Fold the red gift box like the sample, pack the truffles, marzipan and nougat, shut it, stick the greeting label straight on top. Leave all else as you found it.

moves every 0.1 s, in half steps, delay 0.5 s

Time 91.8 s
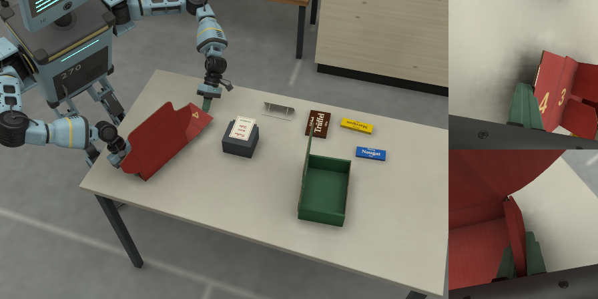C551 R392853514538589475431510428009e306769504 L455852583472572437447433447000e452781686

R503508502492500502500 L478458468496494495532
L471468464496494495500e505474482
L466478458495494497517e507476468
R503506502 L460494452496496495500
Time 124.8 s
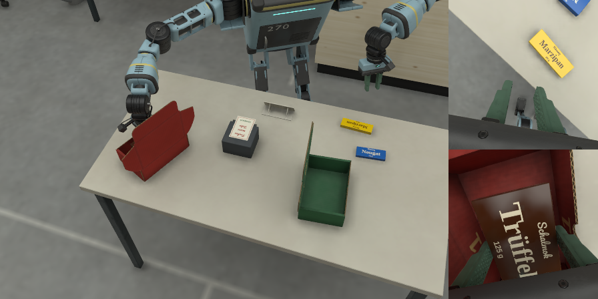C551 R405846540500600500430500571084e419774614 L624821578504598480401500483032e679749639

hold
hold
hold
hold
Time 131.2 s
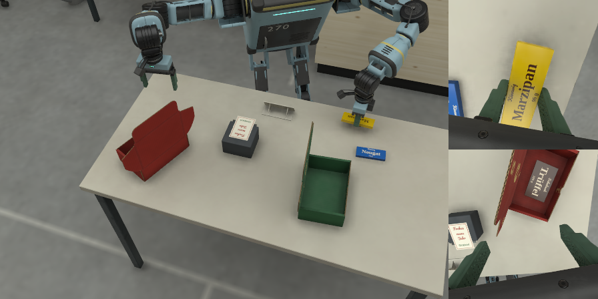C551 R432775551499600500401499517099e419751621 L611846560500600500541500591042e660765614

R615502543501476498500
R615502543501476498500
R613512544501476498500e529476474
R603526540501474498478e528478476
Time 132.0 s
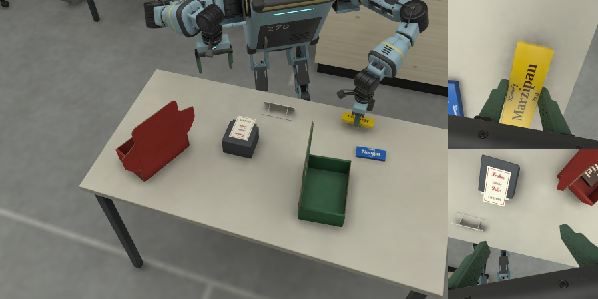C551 R478775569499600500402499483099e422747617 L611846560500600500541500591042e660765614

R502616501501476498500e484544499
R500608500500478500500e493536496
R500584500500484500500e496530495
R500554500500490500500e498520496
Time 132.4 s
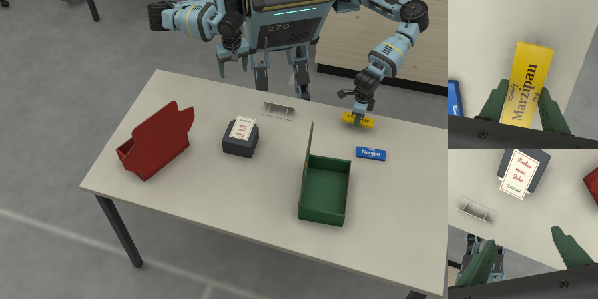C551 R491788574499600500407499464077e426746613 L611846560500600500541500591042e660765614

R500526500
hold
hold
hold
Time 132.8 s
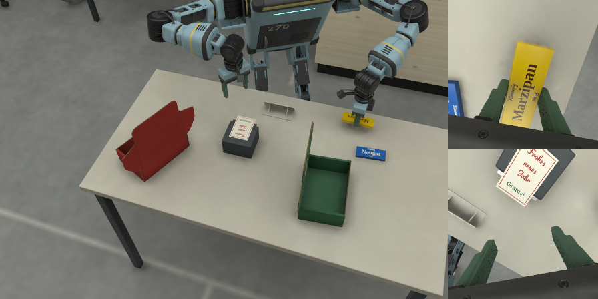C551 R491814574500600500415500448077e424757611 L611846560500600500541500591042e660765614

hold
hold
B501501506
B501501517
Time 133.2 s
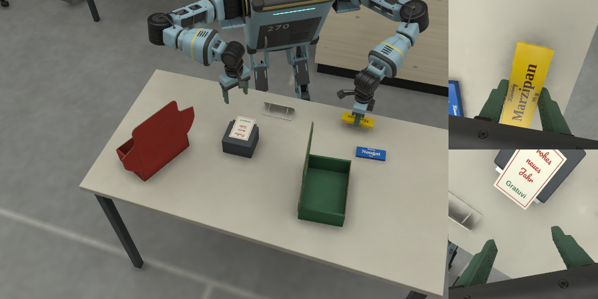C551 R491818574500600500416500446077e424758611 L611846560500600500541500591042e660765614

B501500530
B501500541
B501501552
B501501560
B501501567
B502501573
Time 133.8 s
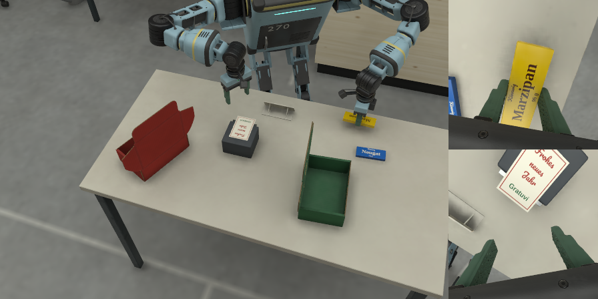C551 R495817572500600500417500444077e428758605 L615846562500600500538500592042e663765619

B502501576
B502501577
B502501577
B502501574
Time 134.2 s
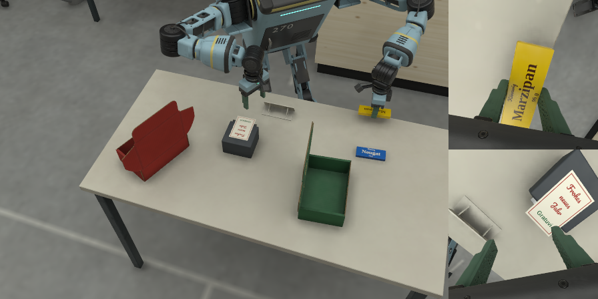C551 R515817565500600500428500431077e444758585 L635846574500600500523500597042e674765640

B501501569
B501501562
B501501554
B501500544
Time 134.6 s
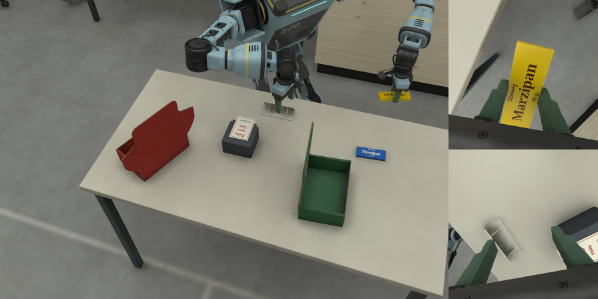C551 R541817560500600500443500418077e464758568 L657846593500600500503500600042e681765662

B501500533
B501500521
B500500510
hold
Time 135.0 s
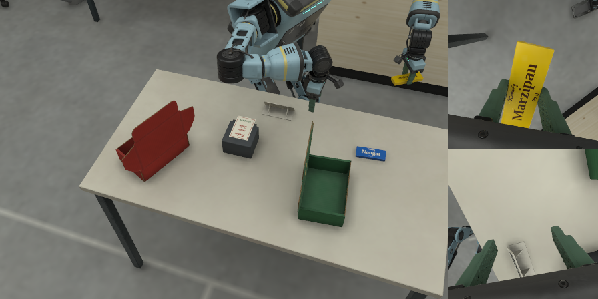C551 R571817562499600500464500407077e498758551 L676846621500600500480500598042e684765696

hold
hold
hold
hold
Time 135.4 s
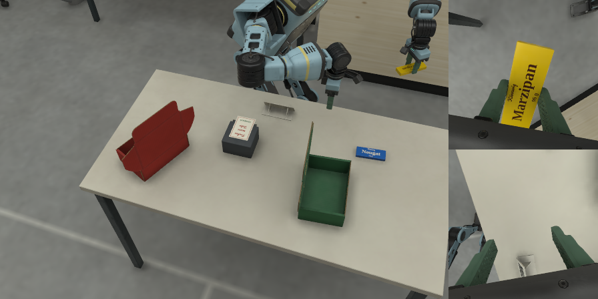C551 R582817564499600500472500404077e507758547 L682846632500600500472500596042e683765704

R514510486
R528522468
R548536450
R563548434
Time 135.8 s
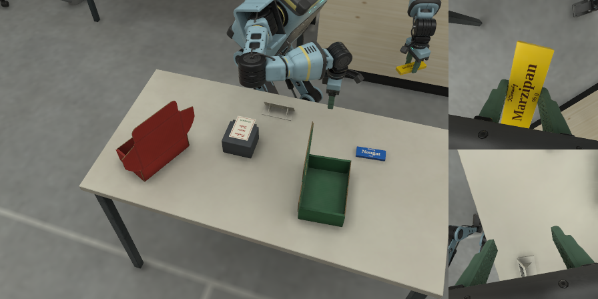C551 R583817564500600500472500404077e507758547 L682846632500600500471500596042e683765705

R575556423e573514495
R580558416
R581558414498498499500
R583558416
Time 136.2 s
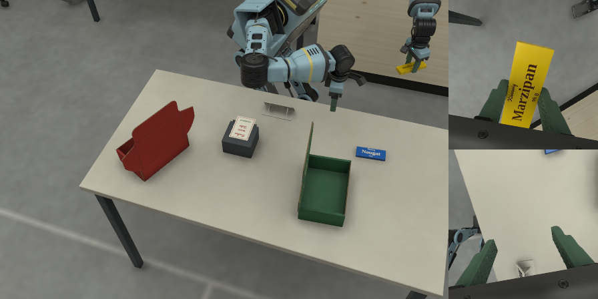C551 R587821559500600500472500404077e513760546 L682846632500600500471500596042e683765705

R578558419
R570552427
R555540443
R538528461
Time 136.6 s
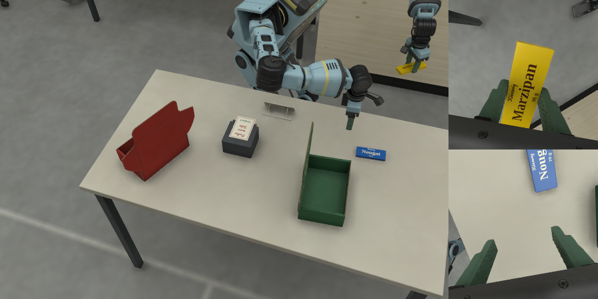C551 R601831545499600500472500404077e525763546 L682846632500600500471500596042e683765705

R521514480
hold
R501500498
hold
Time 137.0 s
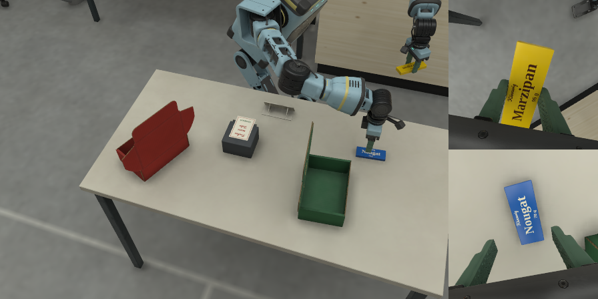C551 R617843528499600500473500404077e545771549 L682846632500600500471500596042e683765705

hold
R494510508500498500500
R487522516
R482534517500496500500
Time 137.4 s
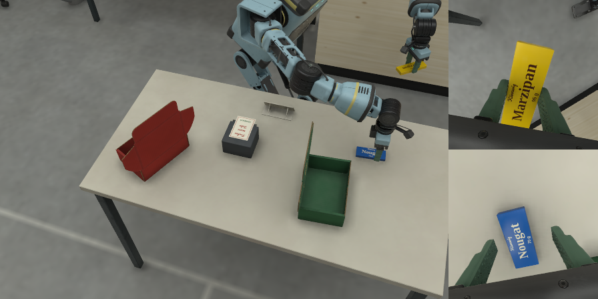C551 R623847522500600500473500404077e553775552 L682846632500600500471500596042e683765705

R483542515
R489538509e494508498
R495526504
R499510502
hold
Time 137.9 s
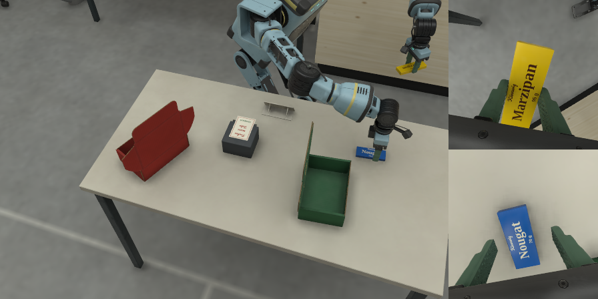C551 R621850524500600500474500403077e550776550 L682846632500600500471500596042e683765705

hold
R501498498500500500465
hold
R502500501
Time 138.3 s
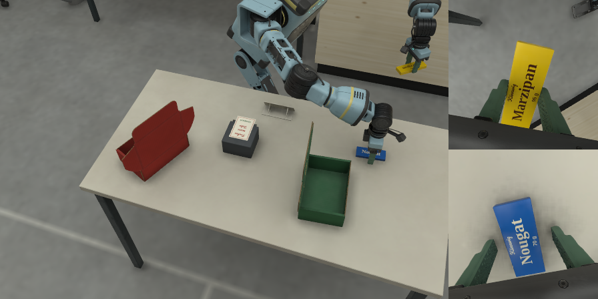C551 R619857526500600500475500403077e549778550 L682846632500600500471500596042e683765705

hold
hold
hold
hold
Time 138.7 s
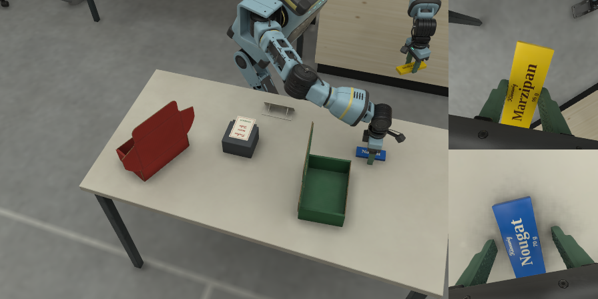C551 R619857526500600500475500403069e549778550 L682846632500600500471500596042e683765705

hold
hold
hold
R498500499
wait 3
R500490500 L485494490500494500500
R499478502 L467486478500486500500
R495458504 L438472456500474500500
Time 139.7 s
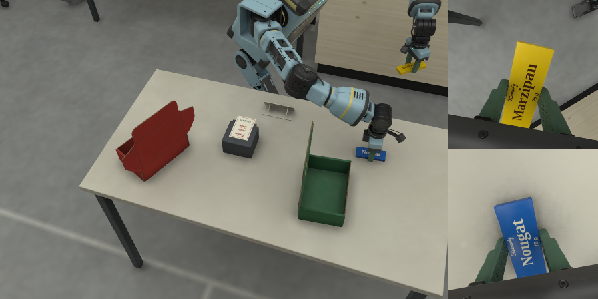C551 R619857526500600500475500403044e549778550 L682846632500600500471500596042e683765705

R489444509 L416464442500464500500
R479430524 L406460435501462498500
R467424538 L406458432500460500500e465472426
R456416548 L406458432500460500500e457468423
R449412555 L410460437500460500500
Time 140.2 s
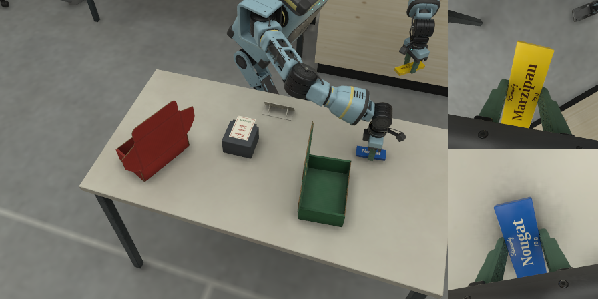C551 R619855526500600500475500403044e549777550 L678845630500600500466500594042e683764703

R448414557 L431470452500470500500
R453420553 L456482468500482500500
R466438540 L480492487500490500500
R479462524 L495498497
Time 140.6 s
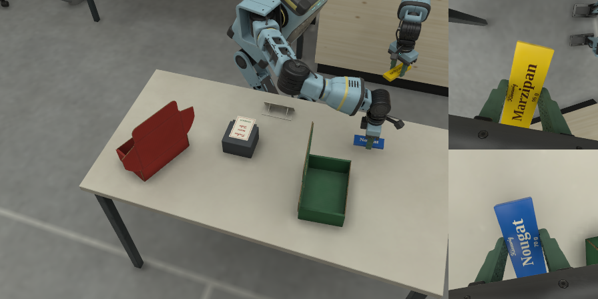C551 R614841531500600499475499403044e540769547 L659837617500600500442500581042e677759689

R489484512
hold
hold
hold
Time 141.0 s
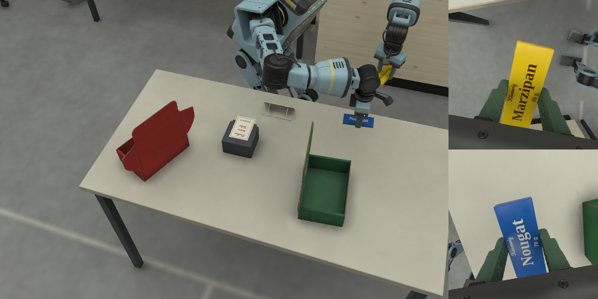C551 R603821544500600499475499403044e525759546 L643830606500600500425500566042e668755676

hold
hold
L499498502
hold
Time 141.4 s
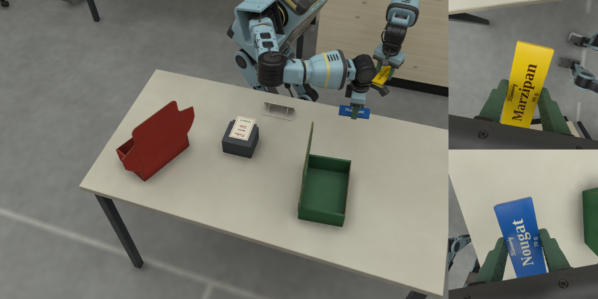C551 R601817546500600499475499403044e523758546 L643830606500600500424500565042e668755676

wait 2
B498500500
B494499500
B487497500
B479496500
B471495499
B464493499
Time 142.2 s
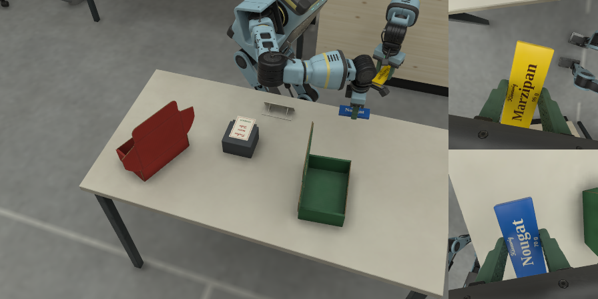C551 R601818546500600500475500403044e523758546 L643830606500600500424500565042e668755676

B459492500
B453491500
B448490499
B443489499
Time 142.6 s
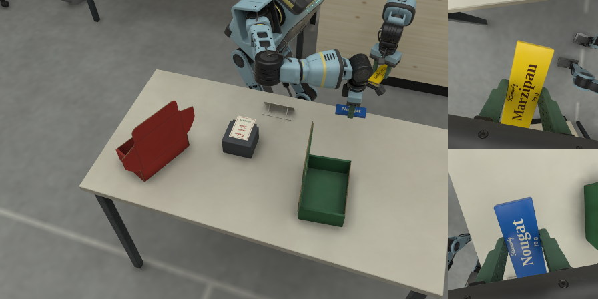C551 R596818548499600500475500403044e519758549 L639830608500600501424499565042e664755679

B439488500
B436488500
B434487499
B431487499
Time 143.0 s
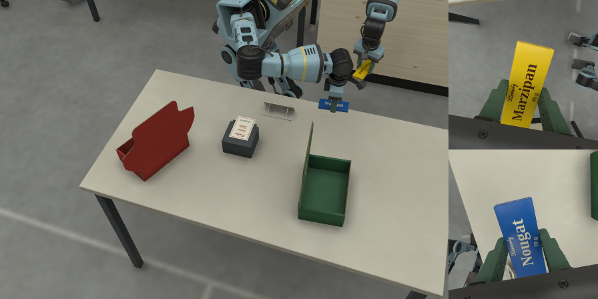C551 R581818557499600500475500403044e503758558 L623830617500600501424500565042e648755687

B430487499
B429487499
B429486499
B430486500
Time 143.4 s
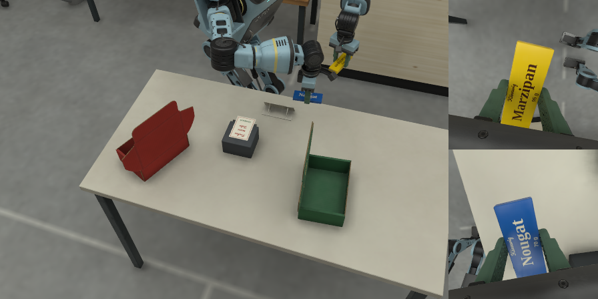C551 R557818570500600500475500403044e480758571 L599830630500600500424500565042e625755700

B432487500
B435488499
B438488499
B442489499
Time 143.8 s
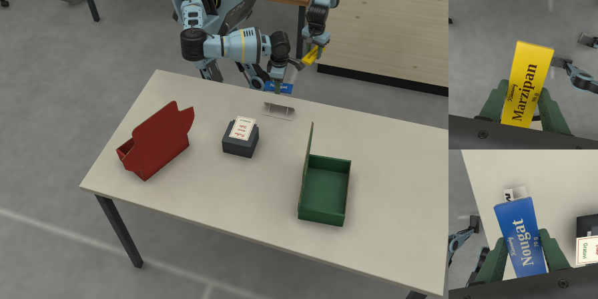C551 R526818588500600500474500403044e446758591 L569830647500600500424500566042e591755719

R501500498 B446490500
B452491500
B457491500
B463493499
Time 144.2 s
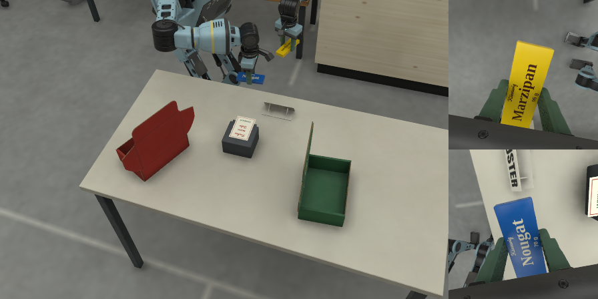C551 R503817601500600500474500403044e426758602 L546830661500600500425500566042e572755731

B470494499
B476495500
B483497500
B491498500
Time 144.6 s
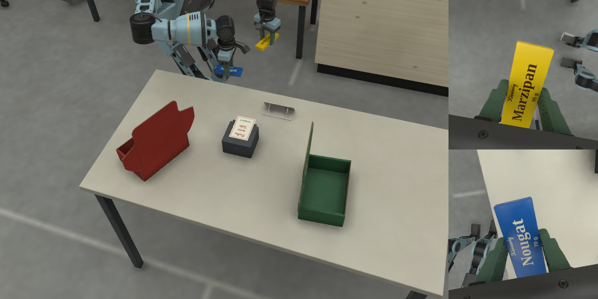C551 R480817614500600500474499403044e401758616 L523830674500600500425500566042e547755745

hold
B499498500
B497495500
B494491499
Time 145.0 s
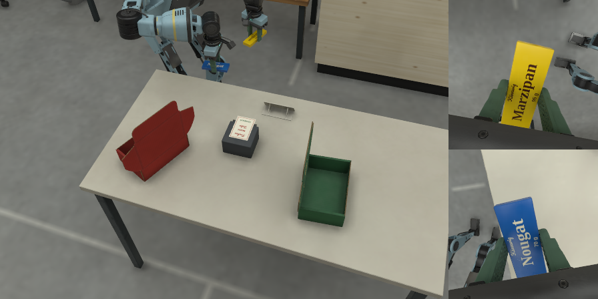C551 R469817620500600500474499403044e391758622 L512830680500600500425500566042e538755750

R494498501501500498500 B492488499
B490484499
B489481499
B487479498
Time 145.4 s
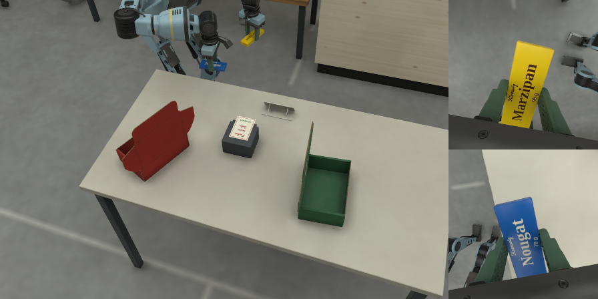C551 R468818621500600500474499403044e391758622 L511830680500600500425500566042e537755750

B486477498
B484474498
B483471498
B482469498
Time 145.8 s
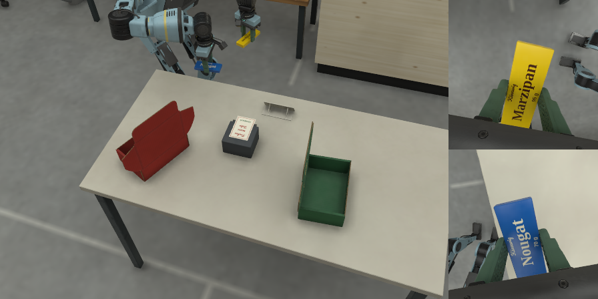C551 R461817619500600500474500403044e382758620 L504830678500600500425500566042e529755748

B481467498
B480466497
B478464497
B478463497
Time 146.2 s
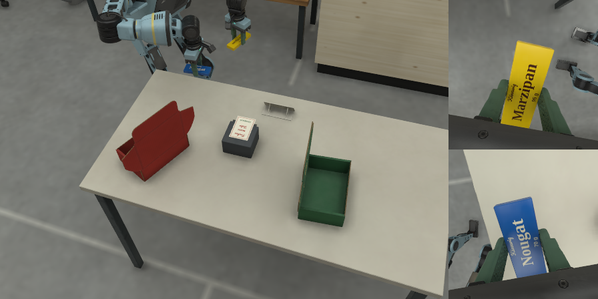C551 R448817615500600500473500404044e368758616 L491830674500600500425500566042e516755743

B477462498
B477461497
B477461497
B477461497
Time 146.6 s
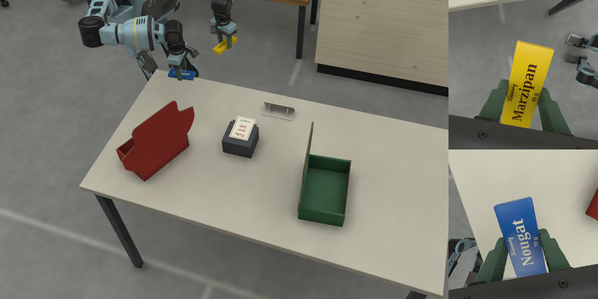C551 R431817609500600500472500404044e351758611 L475830668500600500426500567042e500755737

B477461497
B477461497
B477462498
B478463498
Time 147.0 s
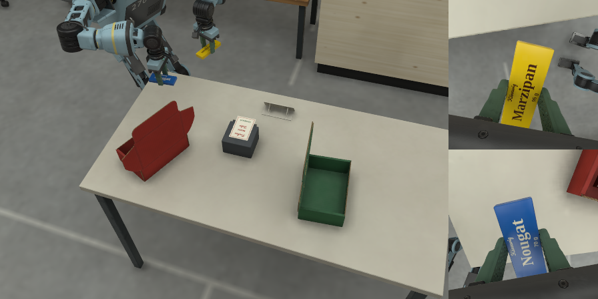C551 R411817603500600500472500404044e331758606 L455830662500600500426500568042e481755730

B479464497
B479466497
B480467498
B482469498
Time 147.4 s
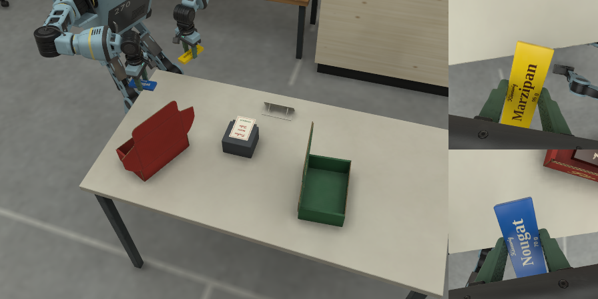C551 R393817598500600500471500404044e316758602 L438830656500600500427500568042e466755725

B483472498
B485474498
B486476498
B488479498
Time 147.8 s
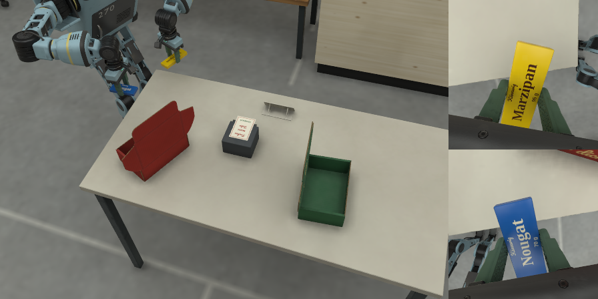C551 R372818592500600500470500405044e293758596 L418830650500600501427500569042e445755718

B489482499
B491485499
B493488499
B495491499
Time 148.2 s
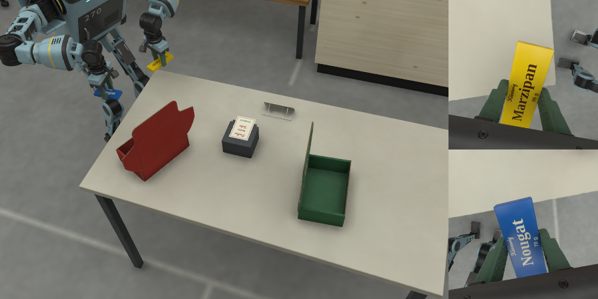C551 R358817588500600500470500405044e279758592 L404830645500600500428500569042e432755713

B497494500
hold
B502498500
B506494499
